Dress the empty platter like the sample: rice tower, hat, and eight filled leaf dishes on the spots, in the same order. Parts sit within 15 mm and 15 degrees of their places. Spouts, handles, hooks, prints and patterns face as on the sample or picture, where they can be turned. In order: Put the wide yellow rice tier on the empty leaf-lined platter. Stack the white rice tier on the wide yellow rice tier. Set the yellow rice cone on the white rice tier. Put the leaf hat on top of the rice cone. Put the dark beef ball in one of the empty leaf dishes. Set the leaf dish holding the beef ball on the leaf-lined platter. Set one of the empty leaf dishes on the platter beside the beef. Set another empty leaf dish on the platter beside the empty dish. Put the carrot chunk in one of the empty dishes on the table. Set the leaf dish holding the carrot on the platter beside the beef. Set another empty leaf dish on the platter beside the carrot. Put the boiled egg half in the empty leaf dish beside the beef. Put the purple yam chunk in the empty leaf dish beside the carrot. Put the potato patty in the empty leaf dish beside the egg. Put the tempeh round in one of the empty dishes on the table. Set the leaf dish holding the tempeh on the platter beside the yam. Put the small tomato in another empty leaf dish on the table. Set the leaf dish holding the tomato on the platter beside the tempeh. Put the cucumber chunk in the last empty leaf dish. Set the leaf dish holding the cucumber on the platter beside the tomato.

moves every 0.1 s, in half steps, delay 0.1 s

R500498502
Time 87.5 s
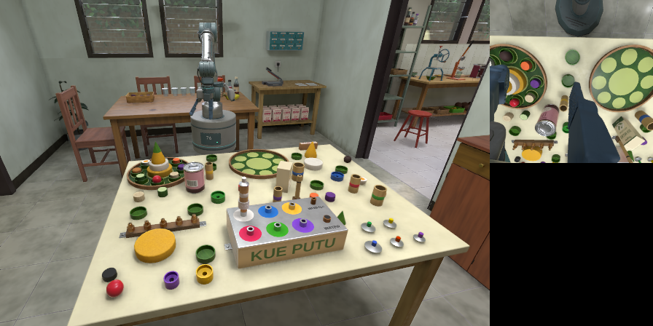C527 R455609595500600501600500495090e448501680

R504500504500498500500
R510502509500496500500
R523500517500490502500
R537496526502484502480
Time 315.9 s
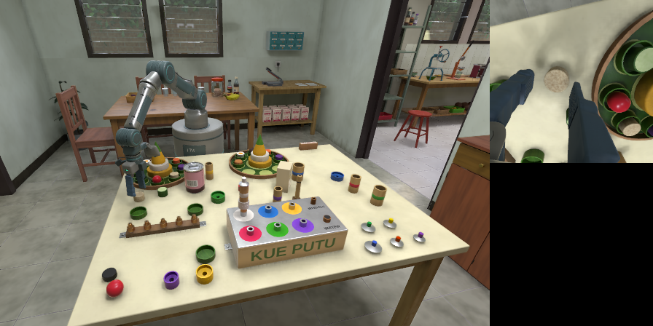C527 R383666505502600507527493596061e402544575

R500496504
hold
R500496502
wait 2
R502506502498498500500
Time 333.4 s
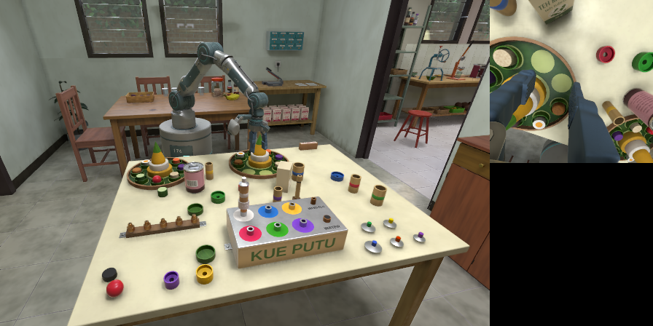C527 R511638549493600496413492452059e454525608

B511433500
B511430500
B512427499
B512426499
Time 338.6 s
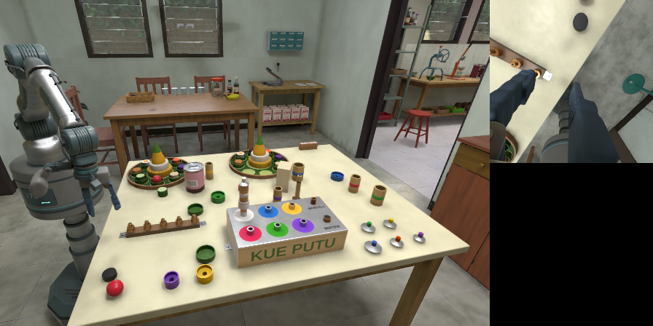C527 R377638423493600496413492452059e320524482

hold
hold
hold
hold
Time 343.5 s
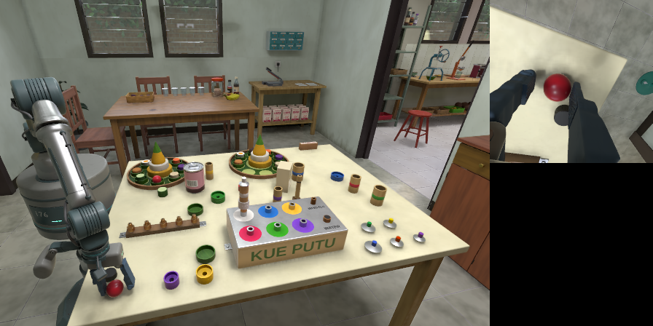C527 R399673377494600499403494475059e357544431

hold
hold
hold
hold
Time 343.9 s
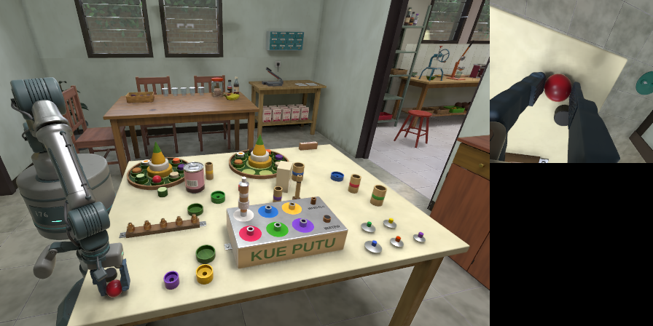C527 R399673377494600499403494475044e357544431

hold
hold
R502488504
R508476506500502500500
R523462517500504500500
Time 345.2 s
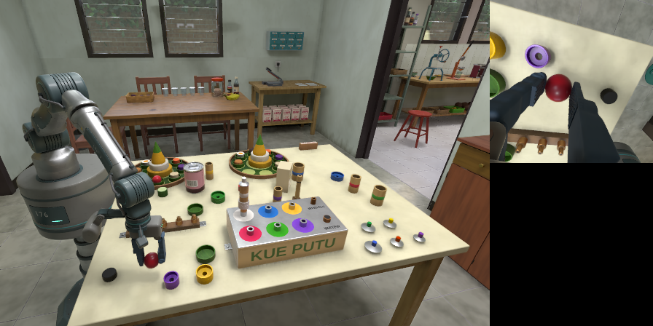C527 R427659393494600499401493487043e368542443

R591496557502510500500
R591500555500512498500
R589506555500512498500
R579510551500510498500
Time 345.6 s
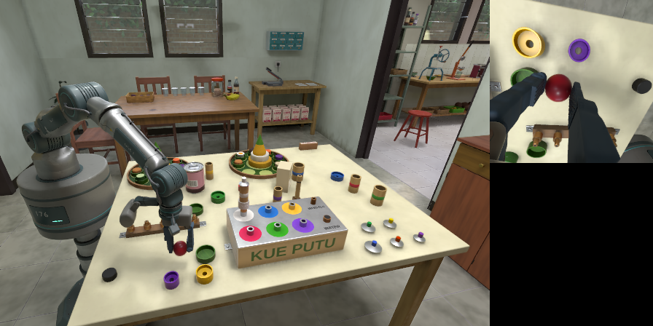C527 R446659404493600500400493495043e378551449

R564514542500508498500
R542514528
R523512517500502498500
hold
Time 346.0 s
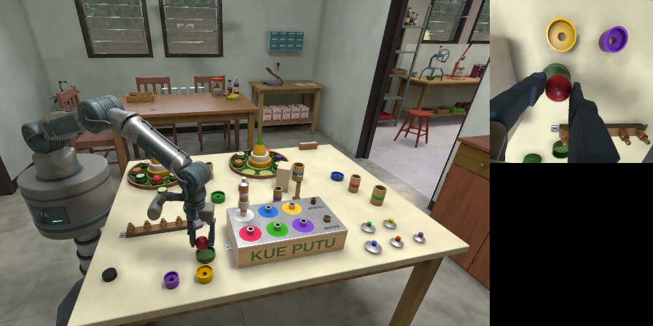C527 R460662412493600500400493501043e385562453

hold
hold
R498498502
hold
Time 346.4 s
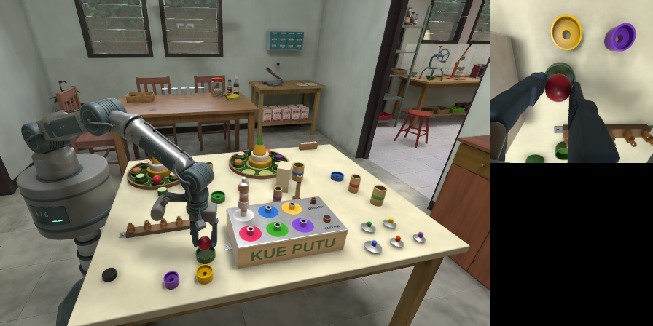C527 R461663413494600500400494501043e386563453

hold
R498506502
R498518502
R498530502
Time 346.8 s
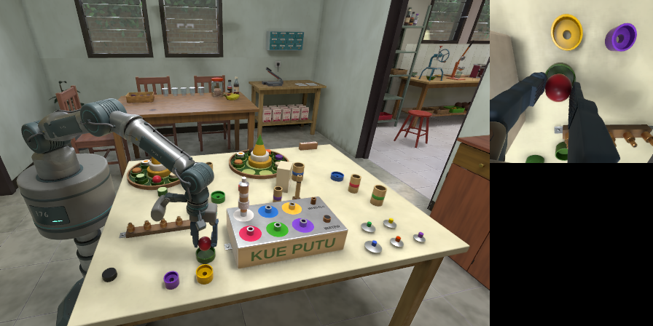C527 R462663413494600500400494501043e386564453

R498530502
R498526502
R498518502500500500505
R498508502
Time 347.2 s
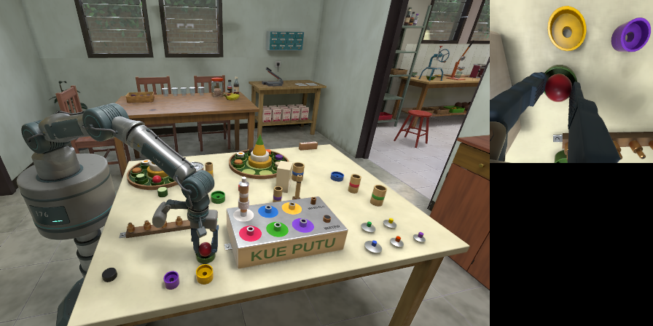C527 R462670413494600500400494501043e387568453

hold
R496498504
hold
hold
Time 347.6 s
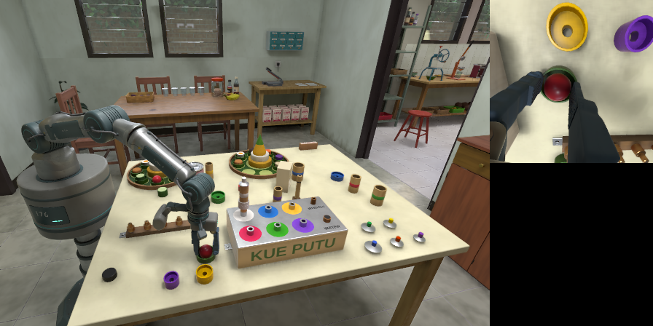C527 R462672413493600501400493501048e387569453

hold
hold
R498486502
R494472502500500500534
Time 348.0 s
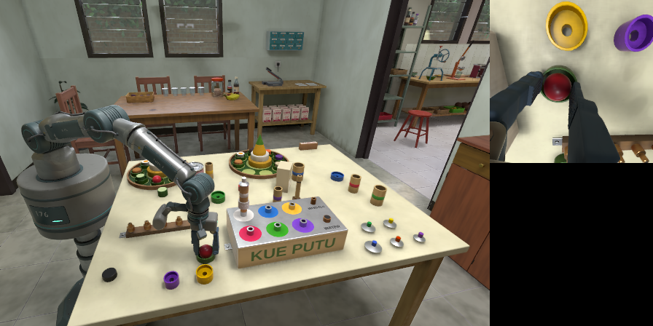C527 R462672413493600500400493501048e387569453

R488452501500500502500
R480444503500500504500
R480462503500500506500
R482486503500500506500
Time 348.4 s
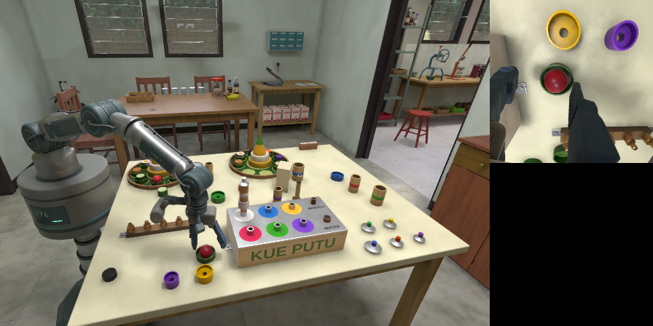C527 R460664413492600500400492501082e386563453

R488502503
hold
hold
hold
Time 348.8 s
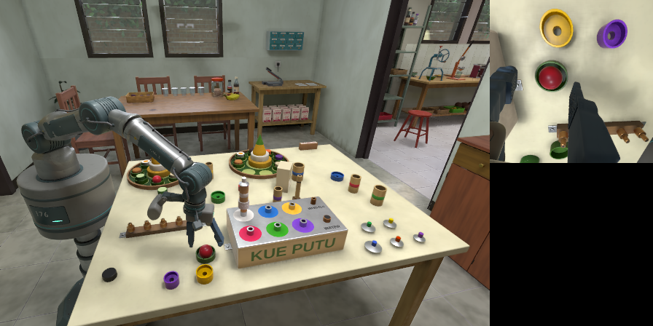C527 R458663413489599500401489501082e385562453

R498504502
R498516502
R498532502
R496544502
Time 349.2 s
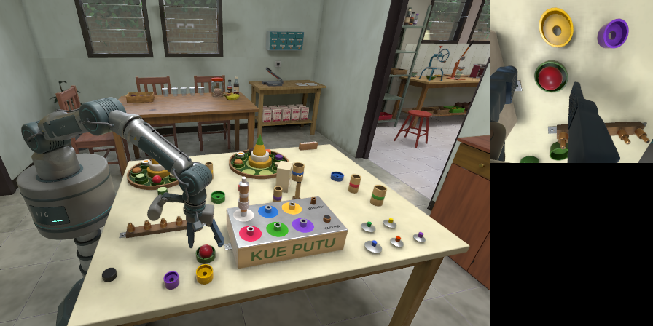C527 R458665413489599500401489501082e386563453

R496544502
R500534502
R502522502
R504514502
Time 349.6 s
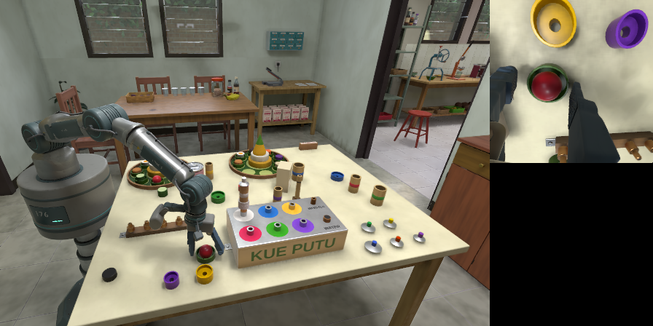C527 R458674413489599501401489501082e387568452

R502506502
hold
hold
R498496502498500498483
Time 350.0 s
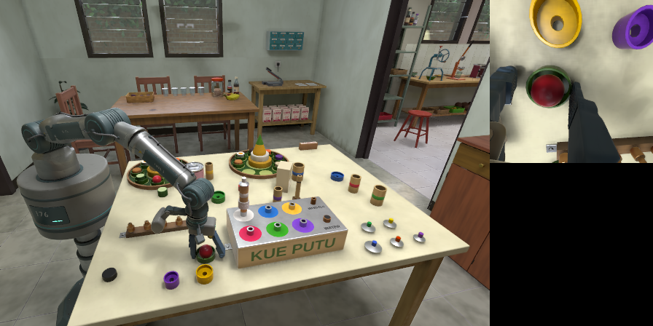C527 R458676413489599500401489501082e388571452

hold
R498498502500500500500
hold
hold
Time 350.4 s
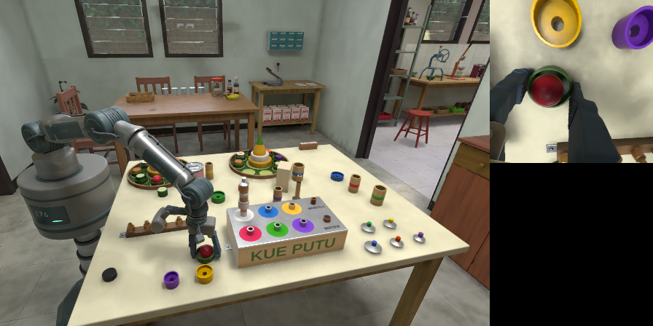C527 R459676413490599500401490501067e388570452

R496498502
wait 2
R496492502
R496484502
R494468502
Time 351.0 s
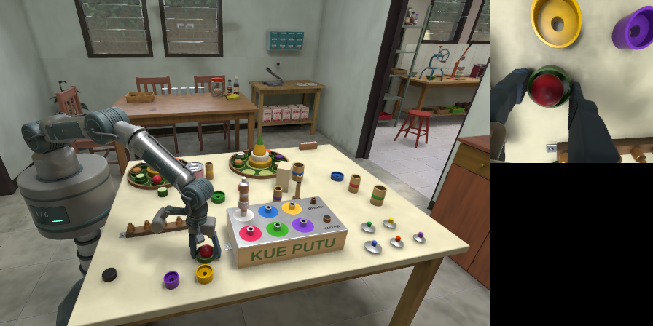C527 R458676413490599500401490501067e388570452

R492454500
R488436495
R482424493
R478412491
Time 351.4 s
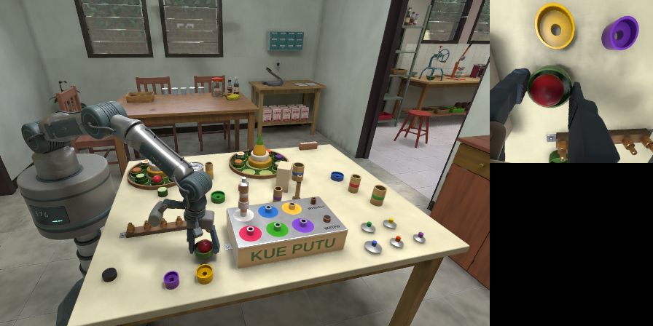C527 R457668412490599500401490501067e386564452

R477404489
R477408489
R478418491
R482434493
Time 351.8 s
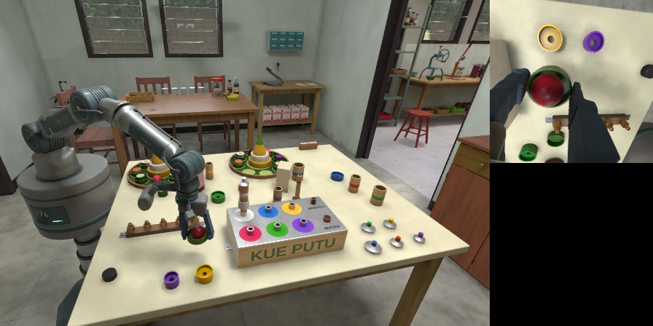C527 R453649410490600500400490501067e380552453

R486448495
R490464497
R492476500
R496486502
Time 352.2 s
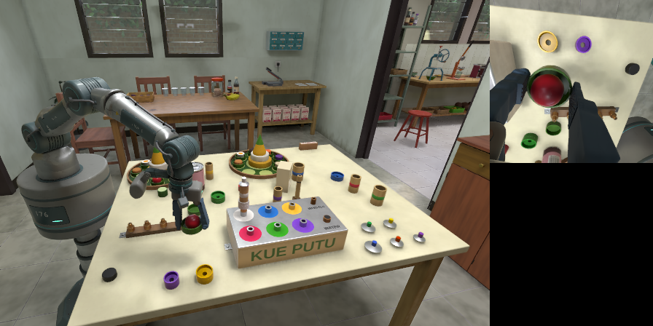C527 R451639408490599500401490501067e377547453

hold
hold
hold
hold
hold
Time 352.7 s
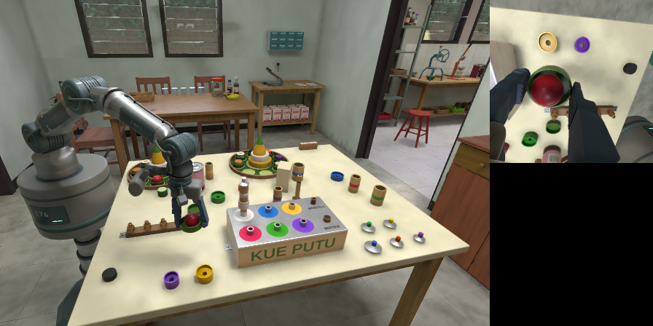C527 R450637408490599500401490501067e377546453

B494495500
B485485500
B474474500
B465466500
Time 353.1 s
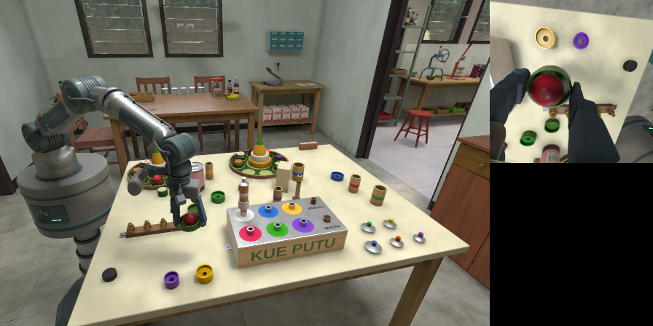C527 R446638413489599501401489501067e371545459

B458460500
B455457500
B455457500
B459461500
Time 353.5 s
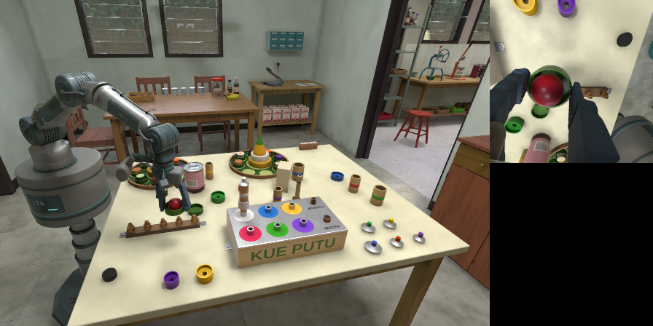C527 R429637433490599500401490501067e355546478

B466468500
B475476500
B486486500
B491494500
